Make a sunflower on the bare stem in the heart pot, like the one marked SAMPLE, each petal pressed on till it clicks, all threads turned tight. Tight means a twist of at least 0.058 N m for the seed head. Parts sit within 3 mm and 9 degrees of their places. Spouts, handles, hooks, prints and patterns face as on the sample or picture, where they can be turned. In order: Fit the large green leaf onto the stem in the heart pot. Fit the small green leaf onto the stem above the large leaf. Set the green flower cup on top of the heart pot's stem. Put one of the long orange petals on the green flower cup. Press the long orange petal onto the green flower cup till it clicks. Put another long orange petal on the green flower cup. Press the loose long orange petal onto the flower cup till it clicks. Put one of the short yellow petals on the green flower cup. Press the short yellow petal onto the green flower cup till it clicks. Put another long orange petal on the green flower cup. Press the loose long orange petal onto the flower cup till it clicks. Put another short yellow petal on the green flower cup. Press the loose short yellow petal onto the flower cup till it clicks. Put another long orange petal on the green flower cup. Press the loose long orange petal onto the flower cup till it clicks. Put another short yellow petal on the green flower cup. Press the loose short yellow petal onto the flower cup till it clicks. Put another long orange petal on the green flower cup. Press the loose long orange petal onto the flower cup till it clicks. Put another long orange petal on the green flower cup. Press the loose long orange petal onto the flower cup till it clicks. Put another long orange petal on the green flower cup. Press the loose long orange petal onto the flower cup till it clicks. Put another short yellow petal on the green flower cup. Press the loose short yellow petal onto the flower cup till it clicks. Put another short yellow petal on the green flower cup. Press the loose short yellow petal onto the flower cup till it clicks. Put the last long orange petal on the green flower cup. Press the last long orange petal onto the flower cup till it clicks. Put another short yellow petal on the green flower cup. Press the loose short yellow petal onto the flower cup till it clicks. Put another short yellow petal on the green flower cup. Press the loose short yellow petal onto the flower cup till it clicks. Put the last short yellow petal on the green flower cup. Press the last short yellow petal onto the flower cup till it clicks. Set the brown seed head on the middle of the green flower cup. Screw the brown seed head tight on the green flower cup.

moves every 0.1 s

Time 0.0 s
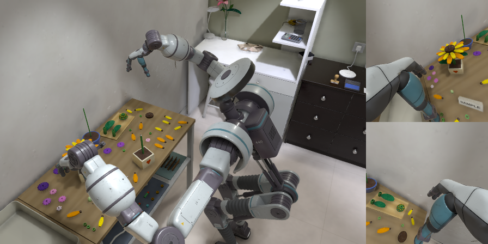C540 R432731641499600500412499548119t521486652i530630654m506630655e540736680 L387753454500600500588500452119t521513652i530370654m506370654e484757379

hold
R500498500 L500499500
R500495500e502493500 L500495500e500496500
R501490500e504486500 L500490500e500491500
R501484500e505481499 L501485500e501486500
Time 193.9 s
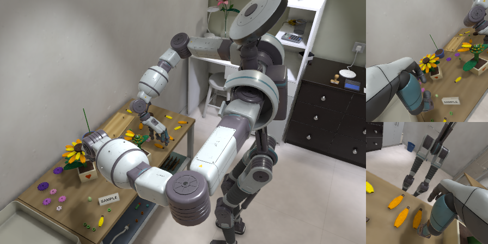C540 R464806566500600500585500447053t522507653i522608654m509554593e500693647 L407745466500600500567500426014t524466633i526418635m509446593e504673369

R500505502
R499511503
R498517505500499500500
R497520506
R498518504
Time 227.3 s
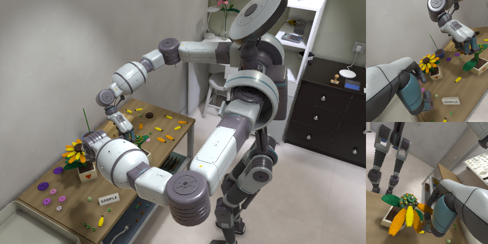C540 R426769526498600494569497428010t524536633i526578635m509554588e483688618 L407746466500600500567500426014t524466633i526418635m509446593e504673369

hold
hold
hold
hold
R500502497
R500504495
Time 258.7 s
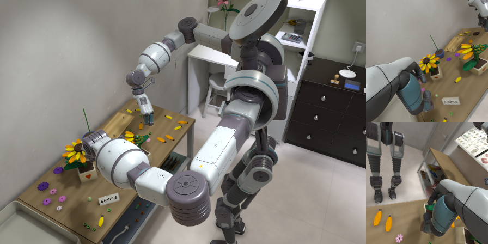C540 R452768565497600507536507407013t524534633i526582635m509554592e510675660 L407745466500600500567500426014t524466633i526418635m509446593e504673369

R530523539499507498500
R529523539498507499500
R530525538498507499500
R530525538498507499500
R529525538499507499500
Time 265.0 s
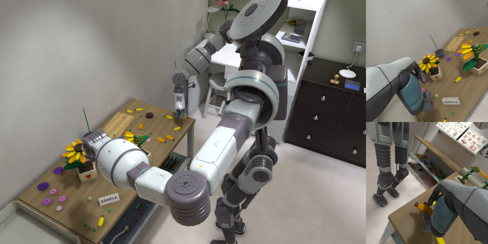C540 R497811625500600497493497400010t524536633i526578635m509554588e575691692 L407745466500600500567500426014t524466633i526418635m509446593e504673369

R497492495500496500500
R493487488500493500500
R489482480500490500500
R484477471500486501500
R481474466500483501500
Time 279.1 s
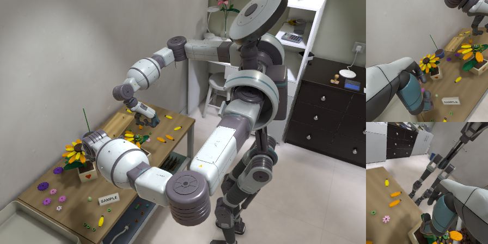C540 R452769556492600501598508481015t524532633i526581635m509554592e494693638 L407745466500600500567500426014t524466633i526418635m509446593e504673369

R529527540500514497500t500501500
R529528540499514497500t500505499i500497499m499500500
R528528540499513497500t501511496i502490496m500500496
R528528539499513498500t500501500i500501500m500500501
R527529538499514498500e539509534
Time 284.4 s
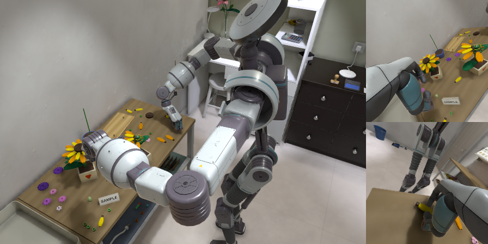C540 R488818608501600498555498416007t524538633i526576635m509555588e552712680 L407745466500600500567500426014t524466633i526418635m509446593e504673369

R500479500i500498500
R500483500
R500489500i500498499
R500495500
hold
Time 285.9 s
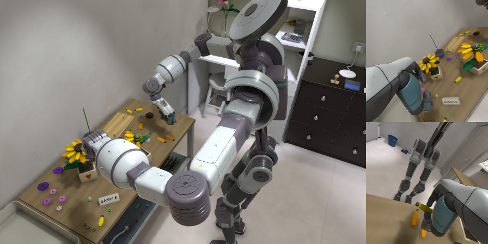C540 R475790588500600497569498427006t524538633i527575635m509555588e533704674 L407745466500600500567500426014t524466633i526418635m509446593e504673369

R475469462499491500500
R474469461499491501500
R475471461500492500500
R474471460500492500500
R473472460499491501500
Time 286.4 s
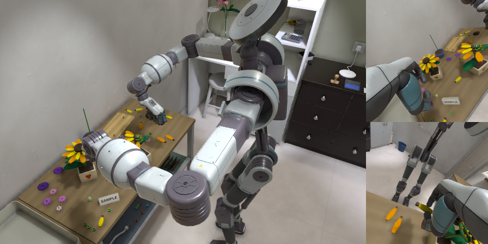C540 R461774567501600497579497439006t524538633i527575635m509555588e512700659 L407745466500600500567500426014t524466633i526418635m509446593e504673369

R473473459499491501500
R473474459499491501500
R473475459499491500500
R473478458500492500500
R471481456500492501500
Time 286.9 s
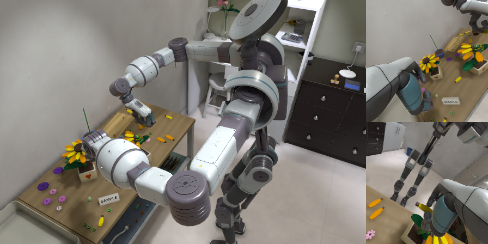C540 R447761545501600495588496453006t524538633i527575635m509555588e494695637 L407745466500600500567500426014t524466633i526418635m509446593e504673369

R471484456499491501500
R473492458499491501500
R475502462500493501500
R481514472500494501500
R489523483500495501500
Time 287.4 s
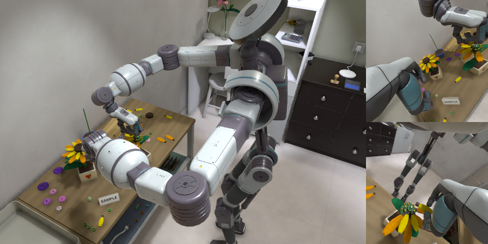C540 R433758524502600494594496467006t524538633i527575635m509555588e481694610 L407745466500600500567500426014t524466633i526418635m509446593e504673369

R495522493500497502500
R499515499500498502500
R501508501
R502506500
R501503499
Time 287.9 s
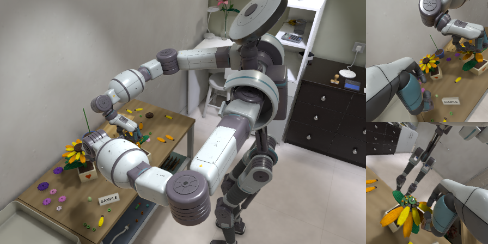C540 R432766523501600494595498470006t524538633i527575635m509555588e481697606 L407745466500600500567500426014t524466633i526418635m509446593e504673369

R501502499
hold
R501501500
hold
hold
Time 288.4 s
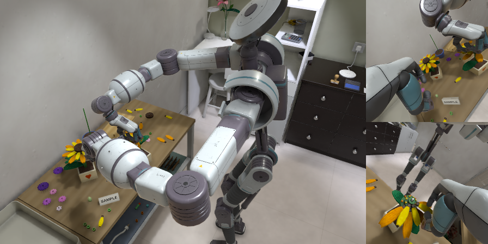C540 R433767522501600494595498470006t524538633i527575635m509555588e481697606 L407745466500600500567500426014t524466633i526418635m509446593e504673369

hold
R502502499
R503504498
R504505498
R504505498
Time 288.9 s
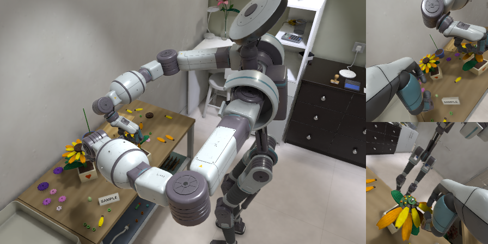C540 R434768522501600494595498470006t524538633i527575635m509555588e481698607 L407745466500600500567500426014t524466633i526418635m509446593e504673369

R503505498
R501505499
R500504500
R500504500
hold
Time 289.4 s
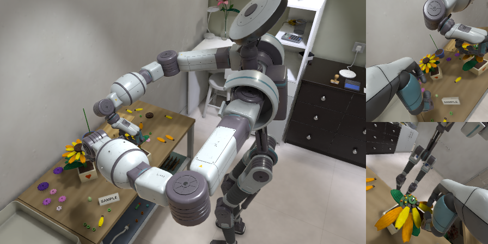C540 R435771521501600494595498470006t524538633i527575635m509555588e482699606 L407745466500600500567500426014t524466633i526418635m509446593e504673369

R500501500
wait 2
R501500500
hold
R502500501499500500500
R502500501
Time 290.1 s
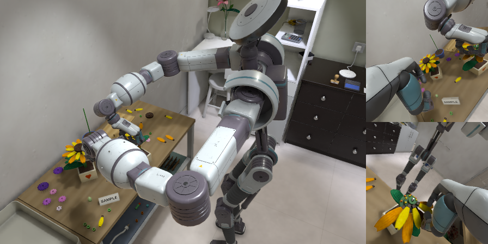C540 R435771521501600494595498470006t524538633i527575635m509555588e482700607 L407745466500600500567500426014t524466633i526418635m509446593e504673369

R502501501
hold
R500501501499500500500
hold
R499501500
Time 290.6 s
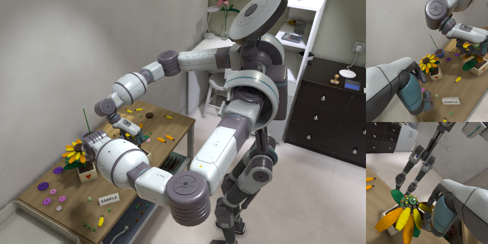C540 R436771522501600493595497470006t524538633i527575635m509555588e482700608 L407745466500600500567500426014t524466633i526418635m509446593e504673369

R499501499499500500500
hold
R501500500
R501500500
hold
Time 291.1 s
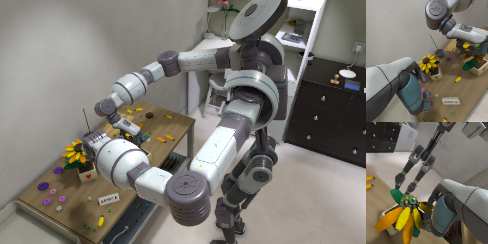C540 R436771521501600492595497470006t524538633i527575635m509555588e482701608 L407745466500600500567500426014t524466633i526418635m509446593e504673369

hold
Ri500499500
Rt501500500i500499500
Rt500499500i500501500
hold
Rt500499500i500502500
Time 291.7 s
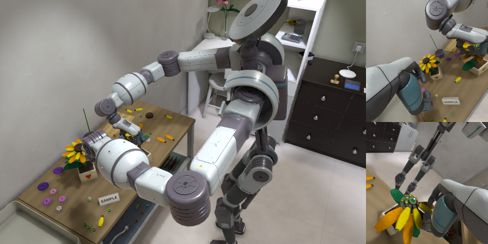C540 R436771521501600492595497470008t524537633i526576635m509555588e482701608 L407745466500600500567500426014t524466633i526418635m509446593e504673369

Rt500498500
Rt500495500i499504500
Rt500496500i499505500m500500501
Rt500499500m500500503
Rm500500504
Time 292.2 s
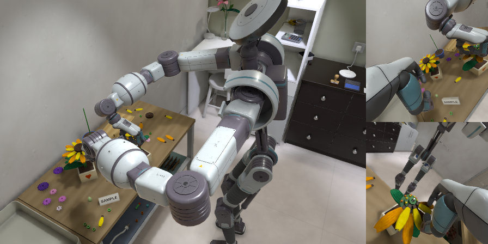C540 R436771521501600492595497470014t524533633i526581635m509554589e482701608 L407745466500600500567500426014t524466633i526418635m509446593e504673369

R500498500
R500494500
R499490502500500501500m500500501
R498488506502500502500
R496490512504499504500
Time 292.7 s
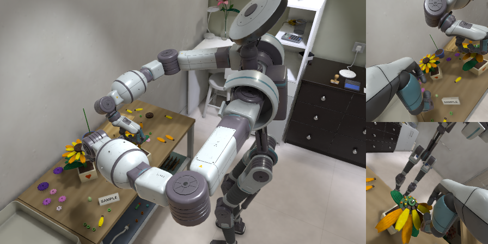C540 R435768522499600493595499470014t524534633i526582636m509554593e482698610 L407745466500600500567500426014t524466633i526418635m509446593e504673369

R493496518506498506500
R493500519507498507500
R493502516506499506500
R496505511504499504500e500491504
R498508505e500497501
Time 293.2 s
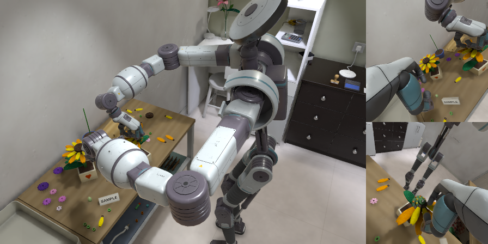C540 R432768531489599502596511473014t524534633i526582636m509554593e482693613 L407745466500600500567500426014t524466633i526418635m509446593e504673369

R499508501501500501500
R502509500
R502508500
R501509500
R500509501i499503502
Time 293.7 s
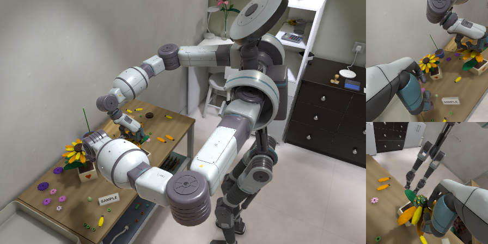C540 R432770531489599503596512473012t524534633i526579633m509554593e482693613 L407745466500600500567500426014t524466633i526418635m509446593e504673369

Ri499505503
R499508501i498506504
Ri498507505
Ri498507506
R499505502i498508506
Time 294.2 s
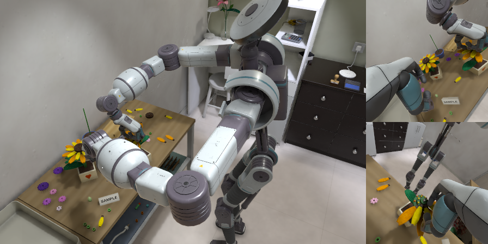C540 R432770531489599503596511473012t524534633i526579633m509554593e482694612 L407746466500600500567500426014t524466633i526418635m509446593e504673369

R499501502i498509507
R499493501i498509506
R500483501
R501479500
R501481500i501497498
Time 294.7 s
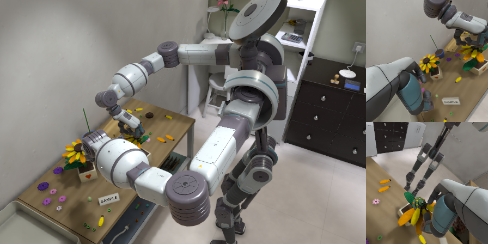C540 R432763532488599503596512473016t524534633i524588639m509554593e482690614 L407745466500600500567500426014t524466633i526418635m509446593e504673369

R501490499i501495496
Ri501495497
hold
Ri500499499
R500500500
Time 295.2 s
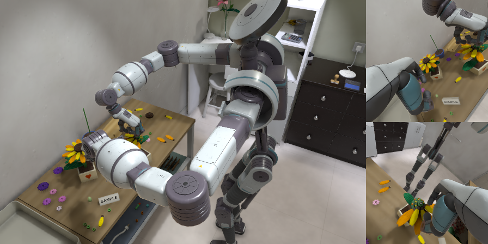C540 R432762531488599503596512473014t524534633i526583635m509554593e482689614 L407745466500600500567500426014t524466633i526418635m509446593e504673369

hold
hold
R500496501500499500500
R499491503500498499500
R497488512500496499500
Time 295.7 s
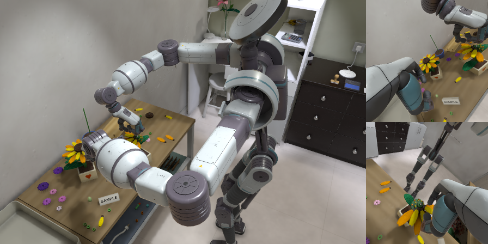C540 R432759532489599503596512475014t524534633i526583635m509554593e482688615 L407745466500600500567500426014t524466633i526418635m509446593e504673369

R495492522500495499500
R493501534499494498500
R491511543499492497500
R490521546500491497500
R490527545500490497500
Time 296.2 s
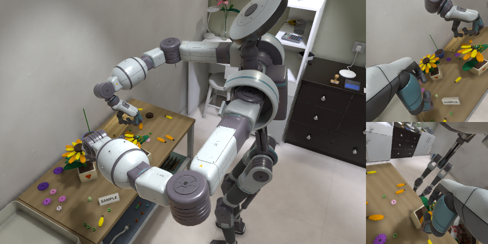C540 R428763552492600500599508489014t524534633i526583635m509554593e485688621 L407745466500600500567500426014t524466633i526418635m509446593e504673369

R491531542500490497500
R491534541501490498500
R491536539501491498500
R492539537501491498500
R493542534501490498500
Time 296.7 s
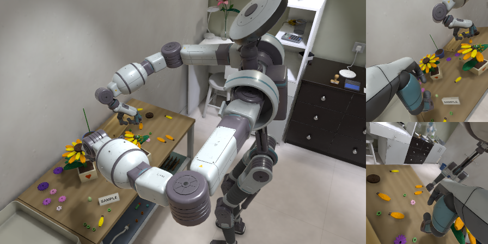C540 R423782573498600499600502506014t524534633i526583635m509554593e487696623 L407745466500600500567500426014t524466633i526418635m509446593e504673369

R493545530501490498500
R494546525501490498500
R495546520501491498500
R496542514502492499500
R498536508502493500500
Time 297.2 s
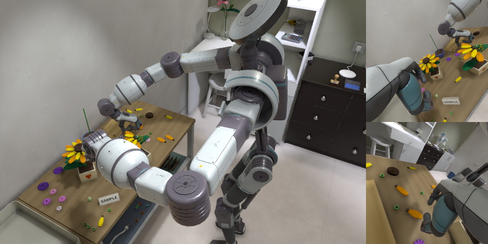C540 R421805585502600500597498523014t524534633i526583635m509554593e486707615 L407745466500600500567500426014t524466633i526418635m509446593e504673369

R499525503501495500500
R500516500501497500500
R499507499
hold
hold
hold
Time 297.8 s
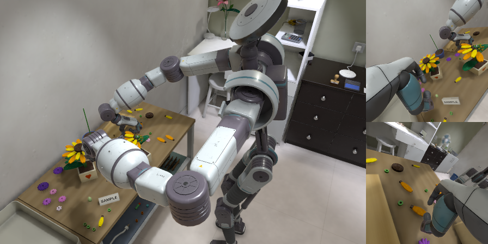C540 R421811585503600501596497526014t524534633i526583635m509554593e486711610 L407745466500600500567500426014t524466633i526418635m509446593e504673369

hold
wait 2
R501504501t500497500i500502500
R501509502
R502515503500499500500t500498500
R502518503
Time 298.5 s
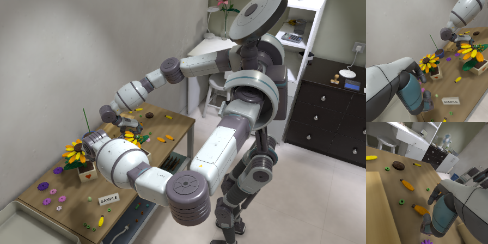C540 R421816586503600501596497527017t524532633i526584635m509554593e486713609 L407745466500600500567500426014t524466633i526418635m509446593e504673369

R501518503
R501515501
R501511500
R500508500
hold
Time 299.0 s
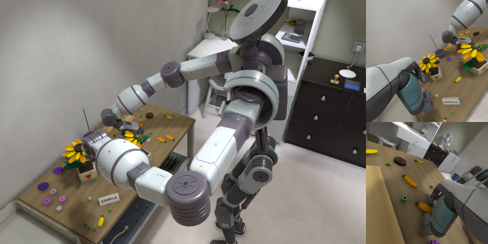C540 R422822587503600501596497527016t524533633i526584635m509554593e487717606 L407745466500600500567500426014t524466633i526418635m509446593e504673369

R500503500
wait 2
Rt501503501i500497501
Rt500504501i500496501
hold
Rt500503500i500495500
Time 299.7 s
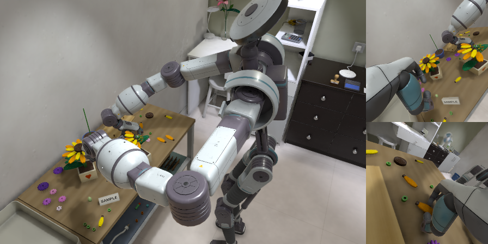C540 R422822587502600501596498527012t524535633i526581635m509554593e487717606 L407746466500600500567500426014t524466633i526418635m509446593e504673369

Ri500495500
Rt500498500i500500501
Ri500501500m500500499
Ri500501500m500500497
R500502500t501500500i500499500m500500496
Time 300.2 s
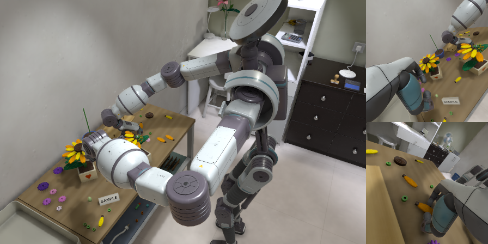C540 R422822587502600501596497527011t524535632i526579634m509555591e487717606 L407745466500600500567500426014t524466633i526418635m509446593e504673369

hold
hold
hold
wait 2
R500500500
R500497500
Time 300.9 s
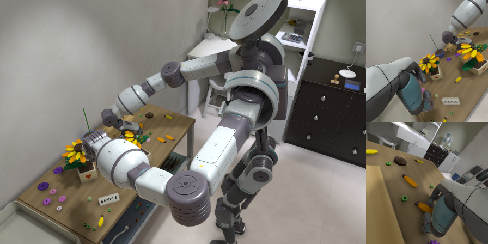C540 R422822587502600501596497527011t524535633i526579635m509554589e487717606 L407745466500600500567500426014t524466633i526418635m509446593e504673369

R500493500t500501500m500500499
R500489501
R500485501
R500481500i500499500
R500481499
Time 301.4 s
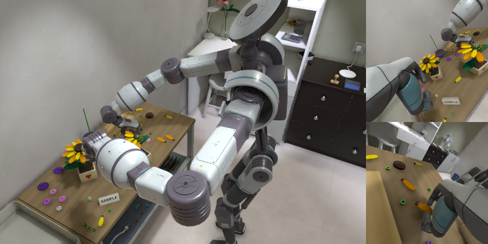C540 R422815587502600501596498527010t524536633i526579635m509554588e487713610 L407745466500600500567500426014t524466633i526418635m509446593e504673369

R500486500
R500493500t500501500
R500498500i500498500
hold
hold
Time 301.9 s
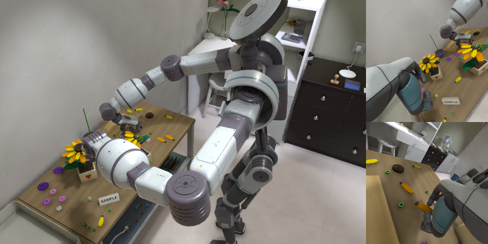C540 R422811587502600501596497527010t524536633i526578635m509554588e487710613 L407745466500600500567500426014t524466633i526418635m509446593e504673369

Rt500502500
R501497500500499500500
R503493500500497500500
R507487501499493500500
R515480501499489500500
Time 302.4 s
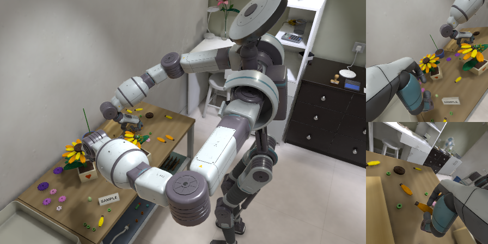C540 R424807587502600501594498534009t524536633i526578636m509554588e487708616 L407746466500600500567500426014t524466633i526418635m509446593e504673369

R523474501499486499500
R531471499499483499500e507470533
R535470496500481499500e504458528
R536469494500480499500e503458523
R536471490499480498500e505468519
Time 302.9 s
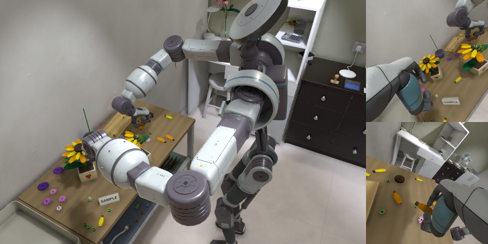C540 R441791585501600501578498563009t524536633i526578636m509554588e490690632 L407745466500600500567500426014t524466633i526418635m509446593e504673369

R535471487499480498500e502465512
R533471484499481498500e497459503
R530471479499481498500e496464498
R527472474500480497500
R522471470500480498500
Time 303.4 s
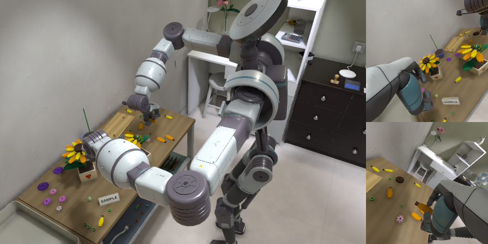C540 R457776574503600501550498587009t524536633i526578636m509554588e490673635 L407745466500600500567500426014t524466633i526418635m509446593e504673369

R517473466500480498500
R513476463500481498500
R507479459500481498500
R501482457499480499500
R495486456499480499500
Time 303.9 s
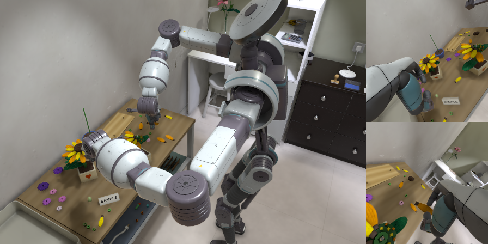C540 R461764553504600502515497599009t524536633i526578636m509554588e484664622 L407745466500600500567500426014t524466633i526418635m509446593e504673369

R491491455500481499500
R488498459500482499500
R487506466500484500500
R490512478499488500500
R496513490499493500500
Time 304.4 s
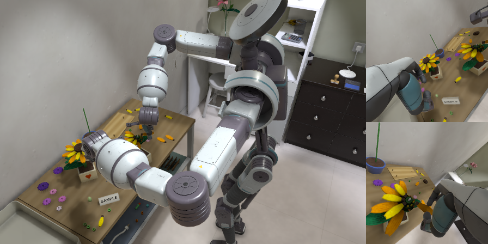C540 R455766536505600504487497599009t524536633i526578636m509554588e478664605 L407746466500600500567500426014t524466633i526418635m509446593e504673369

R499510499
R500507502
R500504503
R500502502
R500502501
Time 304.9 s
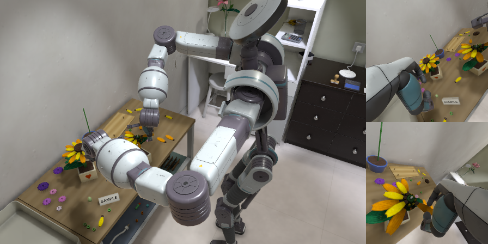C540 R456769536505600503486497599009t524536633i526578636m509554588e478666605 L407745466500600500567500426014t524466633i526418635m509446593e504673369

hold
R500501501
hold
hold
hold
R501501501
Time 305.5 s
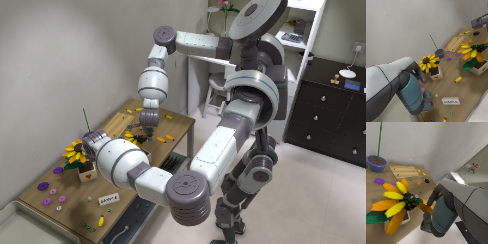C540 R456769537505600503486497599009t524536633i526578636m509554588e478666605 L407745466500600500567500426014t524466633i526418635m509446593e504673369

R502503503
R502505504
R502505503
R501504502e500499499
R500504501
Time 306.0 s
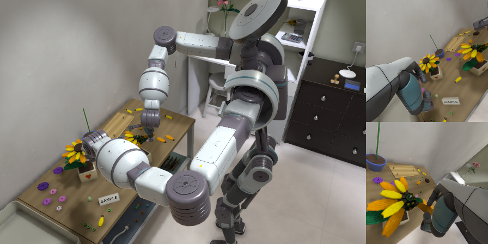C540 R456771538505600503486497599009t524536633i526578636m509554588e478667606 L407745466500600500567500426014t524466633i526418635m509446593e504673369

R500504500
R500505500
R500503500
hold
hold
R500500501
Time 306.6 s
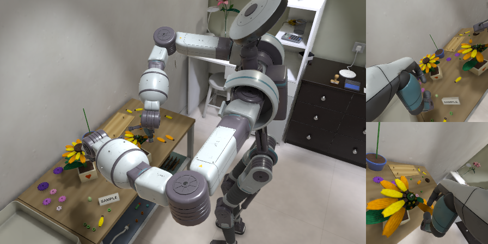C540 R456773538505600503486497599009t524536633i526578636m509554588e478667605 L407745466500600500567500426014t524466633i526418635m509446593e504673369

hold
R499500501
R499501501
R499501501
R499501501
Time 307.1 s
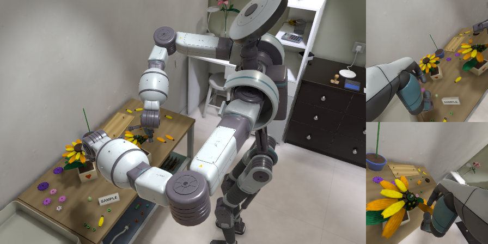C540 R456773539505600503486497599009t524536633i526578636m509554588e478667606 L407745466500600500567500426014t524466633i526418635m509446593e504673369

hold
R500501499500500499500
hold
R501501500
hold
